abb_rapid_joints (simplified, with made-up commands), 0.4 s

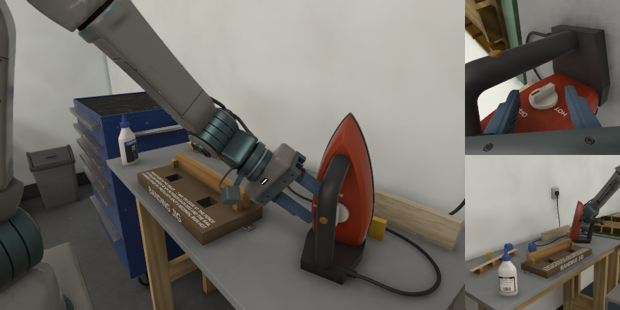R joints 58 13 49 131 -106 39 57, 529 -213 107, 54 -61 -58, -10 64 -76, 54. Torso joints 401. Base. Camera 159 -467 364, 56 76 -34, 80 -60 -2
MoveAbsJ [57.6,12.5,49.0,131.2,-105.6,38.7,56.9], v10, fine, tool0;
g_MoveTo 53.8;
Set_torso [400.5];
Set_base [0.0,0.0,0.0];

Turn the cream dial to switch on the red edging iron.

MoveAbsJ [57.4,20.4,47.4,127.7,-112.6,41.5,58.6], v150, fine, tool0;
Set_base [-0.2,0.0,0.0];
